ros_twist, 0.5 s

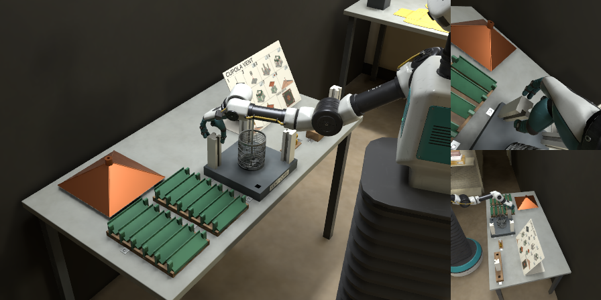R 681 -264 167, -1 0 -100, 95 -30 -1, 55, tips 15 8 124, 23 79 125, 6 79 125, -10 40 63, -21 39 59. Base. Camera 179 1204 1222, 24 -78 -58, -95 -30 1

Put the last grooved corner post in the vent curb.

twist: {linear: {x: -0.027, y: -0.066, z: 0.077}, angular: {x: 0.01, y: 0.02, z: -0.17}}
gripper: {position: 0.049}
thumb: {thumb_x: 0.000, thumb_y: 0.019, thumb_z: 0.002}
index: {index_x: 0.000, index_y: 0.000, index_z: 0.000}
middle: {middle_x: 0.000, middle_y: 0.000, middle_z: 0.000}
ring: {ring_x: 0.000, ring_y: 0.000, ring_z: 0.005}
little: {little_x: 0.000, little_y: 0.000, little_z: 0.000}
cmd_vel: {linear: {x: 0.000, y: 0.000}, angular: {z: 0.000}}
